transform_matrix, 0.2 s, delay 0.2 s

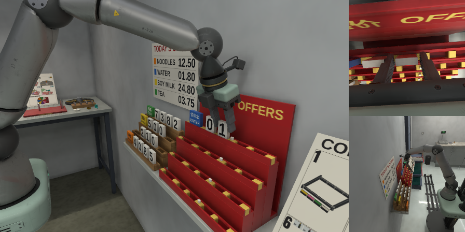R 590 -285 219, 34 1 -94, 1 -100 0, 44. Base. Camera 184 -683 408, 50 82 -28, 85 -52 0
matrix: 0.939 0.014 0.343 0.590 0.013 -1.000 0.005 -0.285 0.343 0.000 -0.939 0.219; gripper: 0.044
base: 0.000 0.000 0.000

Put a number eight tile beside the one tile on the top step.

matrix: 0.939 0.015 0.343 0.591 0.014 -1.000 0.005 -0.283 0.343 0.000 -0.939 0.257
